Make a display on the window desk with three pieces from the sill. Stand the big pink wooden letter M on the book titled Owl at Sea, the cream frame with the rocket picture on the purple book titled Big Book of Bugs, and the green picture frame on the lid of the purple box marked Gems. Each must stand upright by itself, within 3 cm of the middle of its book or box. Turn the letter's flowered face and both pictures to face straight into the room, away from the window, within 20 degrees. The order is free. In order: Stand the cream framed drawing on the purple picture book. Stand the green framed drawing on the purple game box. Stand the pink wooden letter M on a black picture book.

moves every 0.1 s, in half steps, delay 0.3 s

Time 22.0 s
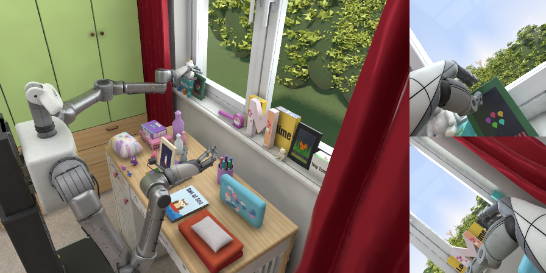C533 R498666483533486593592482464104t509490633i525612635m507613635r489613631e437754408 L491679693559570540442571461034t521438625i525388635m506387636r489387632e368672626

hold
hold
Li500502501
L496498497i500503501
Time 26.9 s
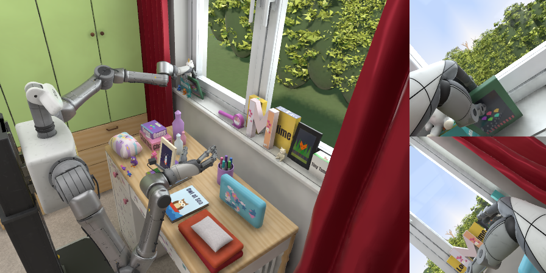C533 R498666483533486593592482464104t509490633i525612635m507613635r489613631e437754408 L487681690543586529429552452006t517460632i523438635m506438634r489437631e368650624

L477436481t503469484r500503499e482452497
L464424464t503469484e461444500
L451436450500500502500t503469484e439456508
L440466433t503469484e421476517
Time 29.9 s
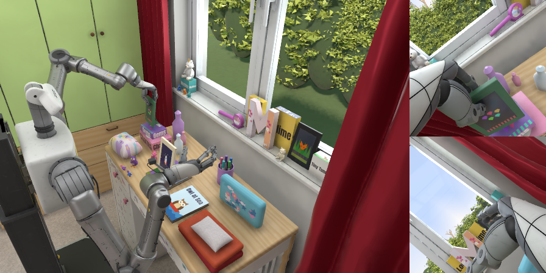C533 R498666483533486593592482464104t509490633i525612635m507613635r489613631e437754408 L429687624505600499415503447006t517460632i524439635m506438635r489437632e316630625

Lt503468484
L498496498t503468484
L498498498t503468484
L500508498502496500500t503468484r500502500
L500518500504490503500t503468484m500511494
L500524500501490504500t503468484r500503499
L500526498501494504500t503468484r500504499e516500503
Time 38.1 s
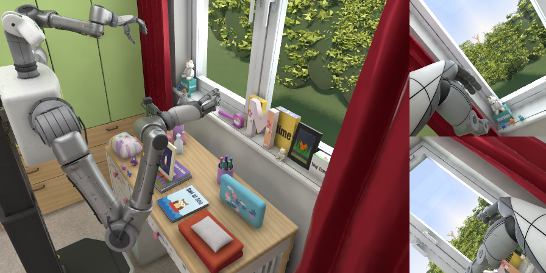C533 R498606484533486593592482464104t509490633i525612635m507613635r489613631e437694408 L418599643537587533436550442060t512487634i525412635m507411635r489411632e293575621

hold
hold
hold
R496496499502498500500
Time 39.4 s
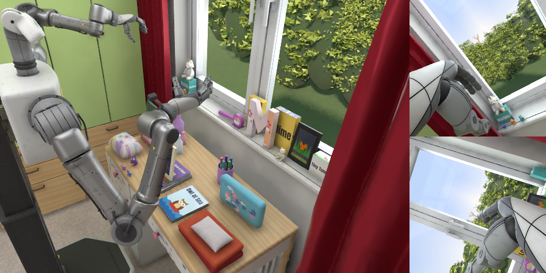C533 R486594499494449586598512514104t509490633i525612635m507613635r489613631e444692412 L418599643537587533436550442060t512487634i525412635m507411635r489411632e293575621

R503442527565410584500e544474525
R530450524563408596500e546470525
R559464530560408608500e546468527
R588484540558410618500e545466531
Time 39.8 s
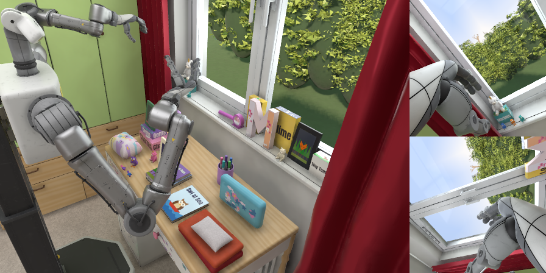C533 R484580505493410543551534579104t509490633i525612635m507613635r489613631e452687418 L418599643537587533436550442060t512487634i525412635m507411635r489411632e293575621

R610508552553416623500e542466533
R626536566548426628500e541462530
R634568577543436633500
R629594580541446632500
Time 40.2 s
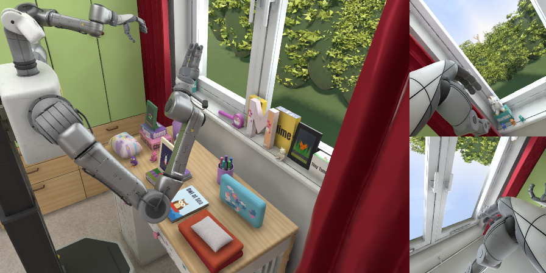C533 R508579514557420519468500595104t509490633i525612635m506613635r489613631e462679424 L418599643537587533436550442060t512487634i525412635m507411635r489411632e293575621

R619616580537460632500e537458521
R606632574534474627500e538454516
R590640561530486618500e532456514
R575638543524496607500e528458514
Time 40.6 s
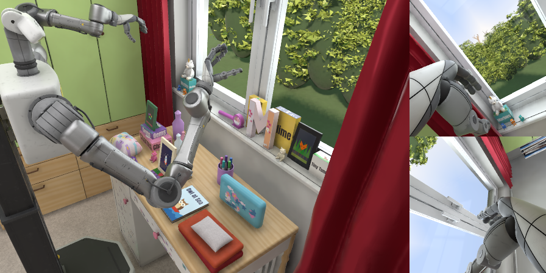C533 R534599531593482532463443573104t509490633i525612635m507613635r489613631e470672431 L418599643537587533436550442060t512487634i525412635m507411635r489411632e293575621

R560632528520506596500e526462513
R546620517518512583500e522466512
R533602507513516570500e518470512
R525582497510518555500e514474511
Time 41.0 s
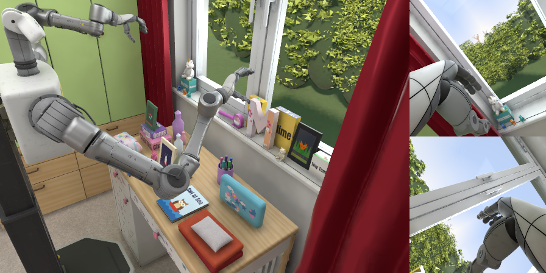C533 R551633542579547540519420557104t509490633i525612635m507613635r489613631e475664434 L418599643537587533436550442060t512487634i525412635m507411635r489411632e293575620

R518564493506516542500e511480508
R509540494505510527500e509486508
R503520495501506515500e505492505
hold
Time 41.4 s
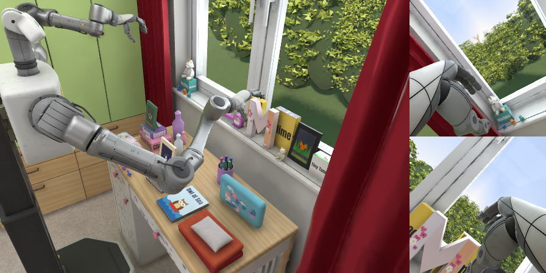C533 R557654543555575537560434545104t509490633i525612635m507613635r489613631e478659436 L418599643537587533436550442060t512487634i525412635m507411635r489411632e293575620

hold
hold
hold
hold
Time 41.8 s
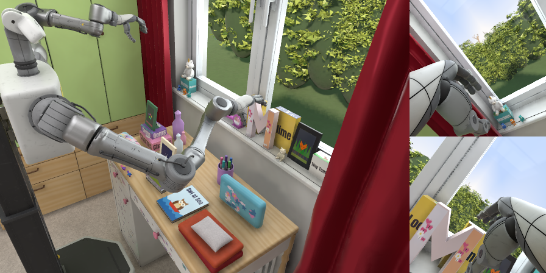C533 R557656542553577536563436543104t509490633i525612635m507613635r489613631e479658436 L418599643537587533436550442060t512487634i525412635m507411635r489411632e293575620

R499496496
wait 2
R513498507t500501500i500499500m500499500r500499500
R527498518t501504501i500496501m500496500r500496500
R532498523t501507500i500493500m500492500r500493500
R533500521t501509500i500491500m500490500r500490500
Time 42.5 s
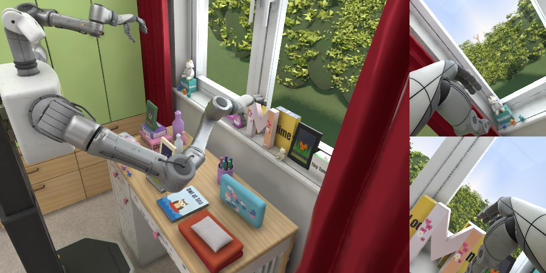C533 R558656543553577536563436543104t509490633i525612635m507613635r489613631e479657437 L418599643537587533436550442060t512487634i525412635m507411635r489411632e293575620

R533498521t502510500i500491500m500490500r500490500
R533498521502498498500t502510500i500491500m500490500r500490500
R533498521t502510500i500490500m500490500r500490500
R533500521t501505500i500496500m500495500r500495500
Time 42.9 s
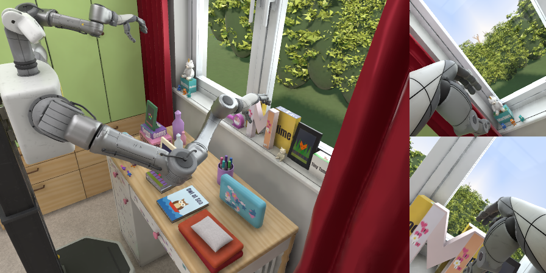C533 R565656548553577536564436544087t510499634i525602635m506603635r489604631e480655445 L418599643537587533436550442060t512487634i525412635m507411635r489411632e293575621

R531500520500500500500t501505500i500496500m500495500r500495500
R531500520t500504500m500499500
R529506518t501517499i500490499m500495499
R526512515t500501500i500499500m500498500
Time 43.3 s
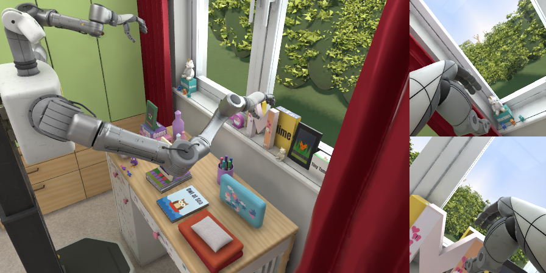C533 R573656553552577537563436544067t512509634i525593636m506593635r489593631e481652453 L418599643537587533436550442060t512487634i525412635m507411635r489411632e293575620

R516522509t499496500i500501500m500499500
R506530501
R501534496
R499530496
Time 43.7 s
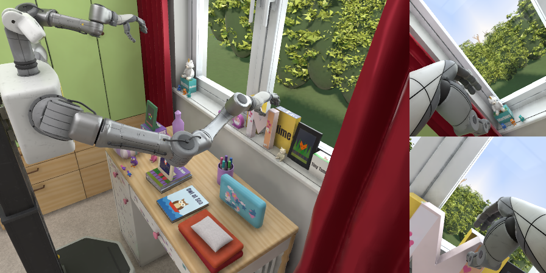C533 R579659558552577537563436544055t513518634i525588635m506589635r489591631e480650462 L418599643537587533436550442060t512487634i525412635m507411635r489411632e293575620

R498516498
hold
hold
hold
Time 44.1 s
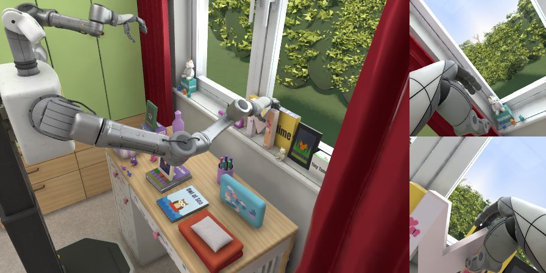C533 R580666558552577537563436544061t512512634i525590635m506589635r489591631e478653464 L418599643537587533436550442060t512487634i525412635m507411635r489411632e293575620

R495496493497500504500t501504500i500496500m500497500r500497500e509482496
R491496492494500509500t501507500i500493500m500493500r500493500
R492494490492500511500t502510500i500490500m500490500r500490500
R490496490491500513500t500501500i500498500m500497500r500494500
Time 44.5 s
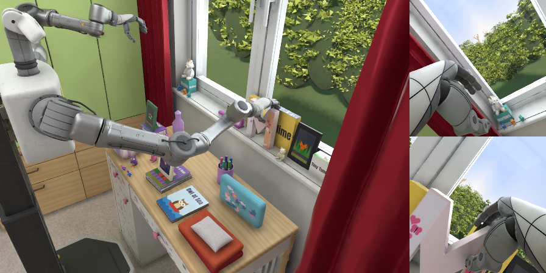C533 R580666557551578535564438545057t513514634i525587635m506588635r489589631e479652463 L418599643537587533436550442060t512487634i525412635m507411635r489411632e293575620

R488496489491500515500t500510499i500495499m500498500r500494500
R486496489491500515500t500499500i500498500m500499500r500499500
R486498489491500515500t500502500i500496500m500495500r500497500
R486498487489500514500t500502500i500499500m500499500
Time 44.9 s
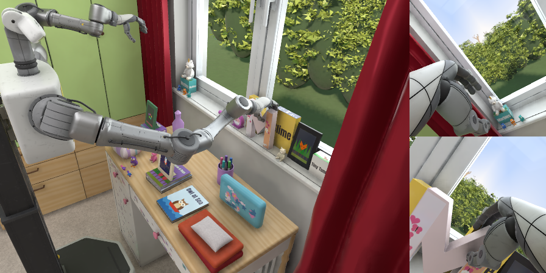C533 R578666556545584531569446548045t514521634i525581635m506582635r489580631e482646459 L418599643537587533436550442060t512487634i525412635m507411635r489411632e293575620

R486496489489498514500t501519496i499491498m500496499
R484496489489498514500t500499500i500499500m500499500
R486496487489500514500t499497501m500500501
R486496489491500515500t499502500i500498500m500499500r500496500
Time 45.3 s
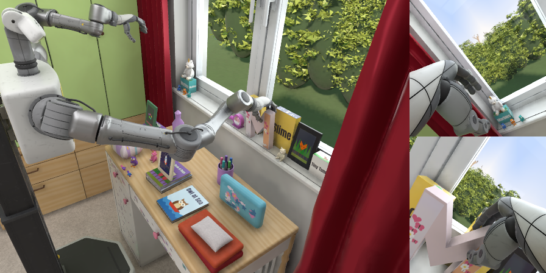C533 R574666554534591524574459552029t515531632i524575634m506577635r489577631e484641458 L418599643537587533436550442060t512487634i525412635m507411635r489411632e293575620

Rt501514498i500493499m500496499r500497500
Rt500498501i500501501m500499500r500501500
hold
Rt499492501
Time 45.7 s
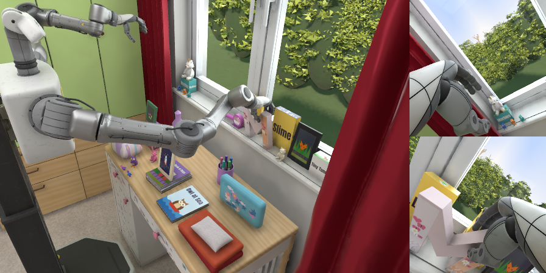C533 R572666552527594519577467554027t515531633i525574635m506575635r489575631e485637457 L418599643537587533436550442060t512487634i525412635m507411635r489411632e293575620

Rt500497500
Rt500503500i500497500m500499500r500498500
Rt501506500i500493500m500495500r500495500
Rt501506500r500495500
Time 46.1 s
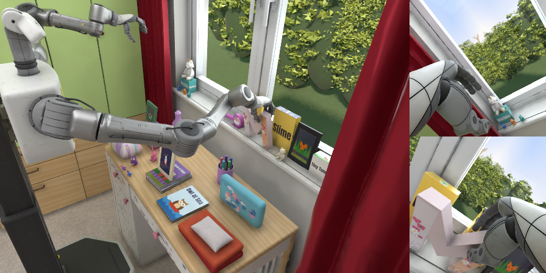C533 R572666552527594519577467554036t514524634i525577636m506576635r489577631e486637457 L418599643537587533436550442060t512487634i525412635m507411635r489411632e293575620

Rt501505500i500493500m500495500r500495500
Rt500500499i500498499m500495500r500495500
Rt501507498i500494498m500499499r500494500
Rt502524493i499487496m500496498r500495500
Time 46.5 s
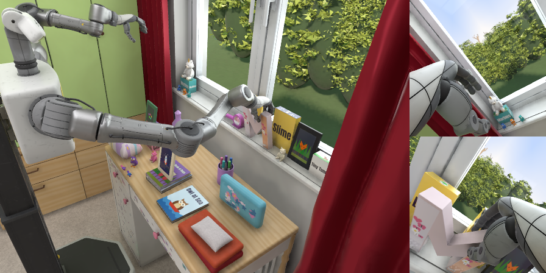C533 R572666552527594519577467554027t515528635i525571636m506572636r489572631e486637457 L418599643537587533436550442060t512487634i525412635m507411635r489411632e293575620

Rt505538485i498481493m500493496r500495498
Rt505542482i497478491m500490496r500493497
Rt505541483i497477491
Rt505540483r500493498
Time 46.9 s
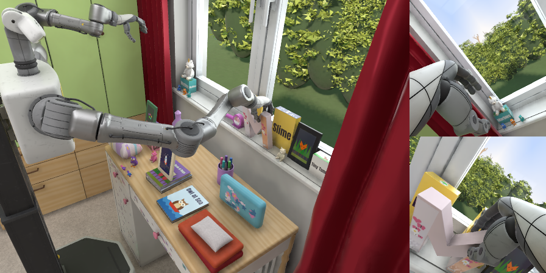C533 R572666552527594519577467554024t515529634i525569636m507570635r489570632e486637457 L418599643537587533436550442060t512487634i525412635m507411635r489411632e293575620

Rt505540483
Rt505540482
R497494495t505540482
R491472492t505540482
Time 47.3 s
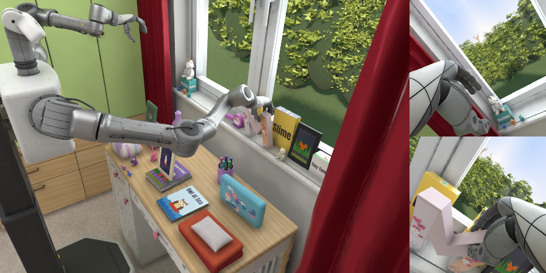C533 R572666552527594519577467554024t515529634i526569635m507570635r489570632e486637457 L418599643537587533436550442060t512487634i525412635m507411635r489411632e293575620

R486444487t505540483e513470488
R468426475500500502500t505540483
R449426459497500504500t505540483
R434450444497500504500t505540483
R421478434497502505500t505540483
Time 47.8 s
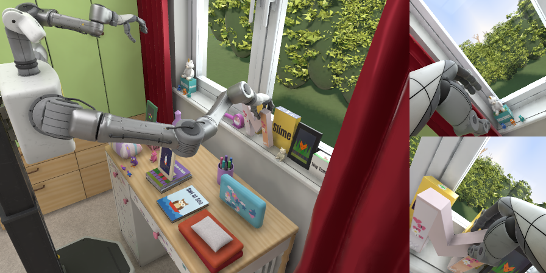C533 R570659551527594519577467554024t515529634i526569636m507570635r489570632e488633452 L418599643537587533436550442060t512487634i525412635m507411635r489411632e293575620

R416494430496502507500t505540483r500492497
R416498430496500507500t505540483e494500419
R416500430496500507500t505540483
R416504428494500509500t505540483r500493498
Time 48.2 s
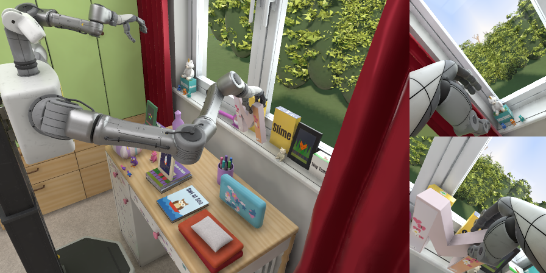C533 R552650537525595516579470554024t515529634i526569635m507570635r489570632e488633434 L418599643537587533436550442060t512487634i525412635m507411635r489411632e293575620

R416508428494498511500t505540483
R418512429494496509500t505540483
R420518429494494509500t505540483e478486426
R420524429494494511500t505540483
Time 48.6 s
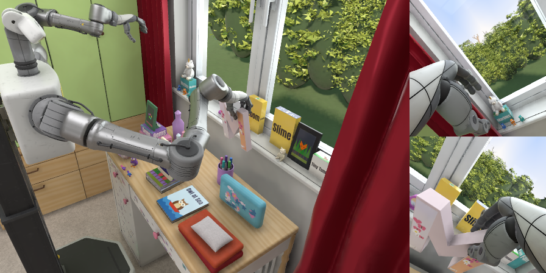C533 R536651523521597514580475554024t515529634i526569635m507570635r489569631e485633416 L418599643537587533436550442060t512487634i525412635m507411635r489411632e293575620

R422530430493492513500t505540483
R426538430491490513500t505540483
R428546433492488511500t505540483
R429552437494488511500t505540483
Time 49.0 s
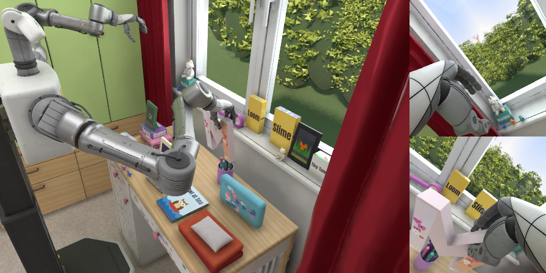C533 R518655508515598511579481558024t515529634i526569635m507570635r489570632e478630398 L418599643537587533436550442060t512487634i525412635m507411635r489411632e293575621

R434562444494492511500t505540483r500493497
R438572451496494509500t505540483
R445582461497494505500t505540483m499491497e467522463
R452586472t505540483r500494498e471540474 L498498500
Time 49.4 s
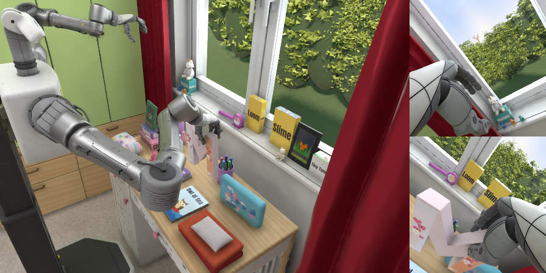C533 R503666494507599507575490565024t515529634i526569635m507570635r489570632e470628384 L418599643537587533436550442060t512487634i525412635m507411635r489411632e293575621

R461576480t505540483e474546485
R472558486500500502500t505540483e480540490
R483532493t505540483e491522496
Rt505540483
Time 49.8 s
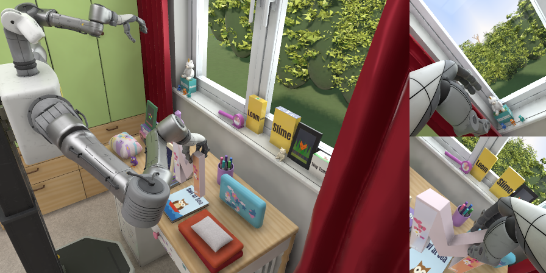C533 R491684487504600505573493568024t515529634i526569635m506570635r489570631e462636377 L418599643537587533436550442060t512487634i525412635m507411635r489411632e293575621

Rt505540483
Rt505540483
Rt505540483
Rt505540483
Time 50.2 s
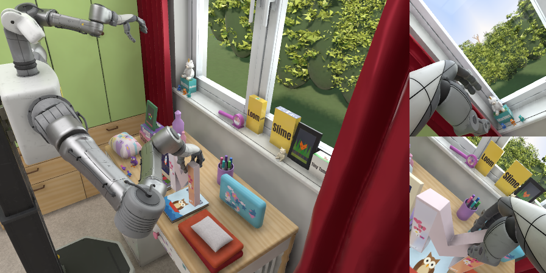C533 R489690485504600505573494568024t515529634i526569636m506570635r489570631e461638376 L418599643537587533436550442060t512487634i525412635m507411635r489411632e293575621

Rt505540483
R498498500t505540483
Rt505540483
Rt505540483
R498498500t505540483
Rt505540483i496476491
R498506500502500500500t505540483
R500526500504500503500t505540483
R500540500505500505500t505540483
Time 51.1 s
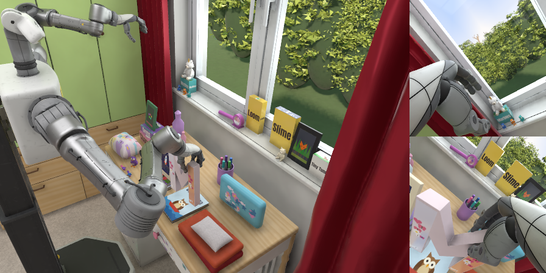C533 R489690485504600505573494568024t515529634i526569636m506570635r489570631e461639376 L418599643537587533436550442060t512487634i525412635m507411635r489411632e293575621

R500544498503500505500t505540483
R500538498502500502500t505539483
R498528500t505539483
R498518498t504539483
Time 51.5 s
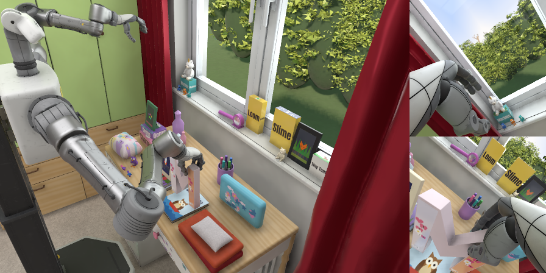C533 R489698486501600507573495568024t515530634i524570636m506570635r489569631e459644376 L418599643537587533436550442060t512487634i525412635m507411635r489411632e293575621

Rt504539483
R498504500t504539483
R498504500t504539483
Rt504539483
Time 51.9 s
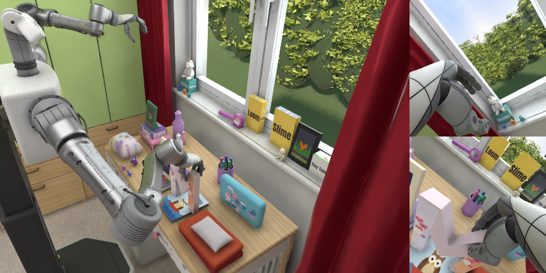C533 R489702486501600508573494568024t515530634i524570636m506570635r489569631e458647376 L418598643537587533436550442060t512487634i525412635m507411635r489411632e293575621

Rt502523493i499486496m500495499r500497499
Rt500502500i500499500m500499500r500499500
Rt500499500i500501500m500501500r500501500
hold
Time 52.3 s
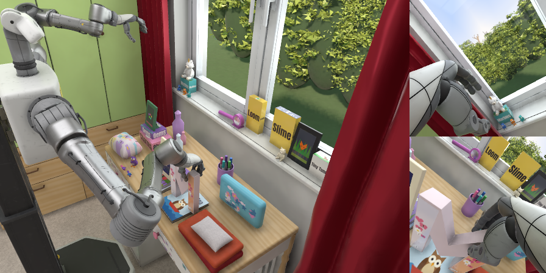C533 R489702486501600508573494568024t515529634i524570636m506570635r489569631e458647376 L418599643537587533436550442060t512487634i525412635m507411635r489411632e293575621

Rt500501500i500501500m500501500r500502500
Rt500500499i500501500m500501500
Rt500497500i499504500m500504500r500504500
Rt499493499i500508499m500508500r500508500
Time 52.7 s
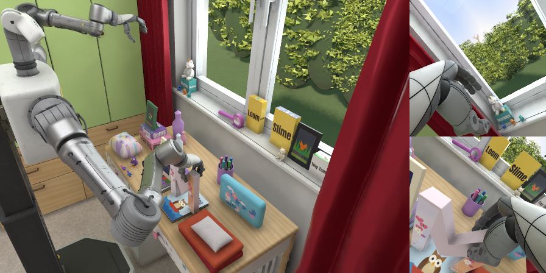C533 R489703486500600507573495568029t515527634i524572636m506572635r489571631e458647377 L418599643537587533436550442060t512487634i525412635m507411635r489411632e293575621

Rt499492500i501509499m500511500r500511500
Rt499491500i501510500m500512500r500511500
Rt499492500i501509500m500511500r500510500
Rm500506500
Rm500501500
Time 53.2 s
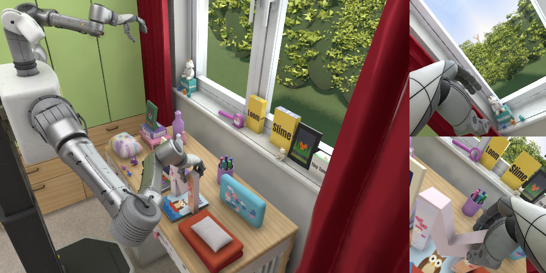C533 R489703486501600507573495568048t513518634i524582635m506584635r488583631e458647377 L418599643537587533436550442060t512487634i525412635m507411635r489411632e293575621

hold
R498486498
R498460498
R500432500
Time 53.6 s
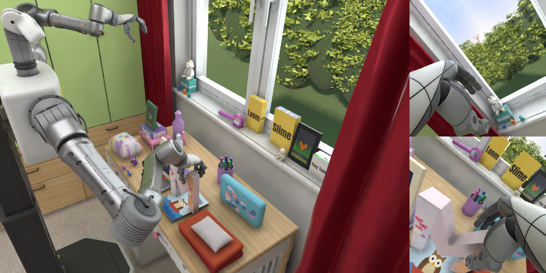C533 R489703486501600508573495568059t512513634i525588635m506589635r488589631e458647377 L418599643537587533436550442060t512487634i525412635m507411635r489411632e293575621

R500412498
R505400493500502500500e522412494
R516400483500504498500e512406490
R530408471501506496500
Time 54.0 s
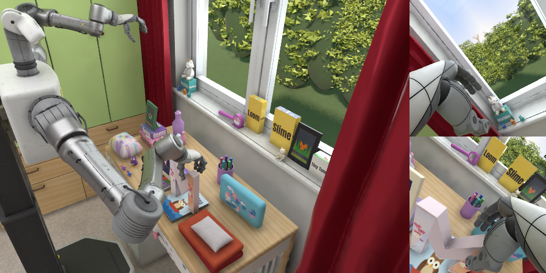C533 R489690486501600508573494568059t512513634i525588635m506588635r488589631e461638376 L418599643537587533436550442060t512487634i525412635m507411635r489411632e293575621

R547424456501510494500
R559436446502512492500
R562442443500514492500
R557450448500512492500
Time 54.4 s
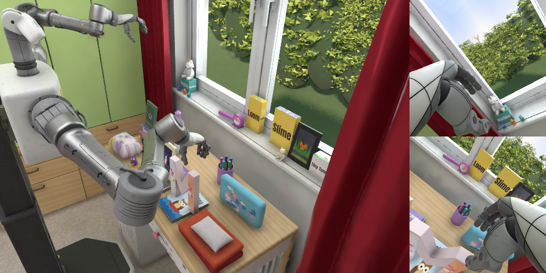C533 R494672481503600508576492565059t512513634i525588635m506588635r488589631e460617371 L418599643537587533436550442060t512487634i525412635m507411635r489411632e293575621

R545462460502510492500
R530474473
R513486486
hold
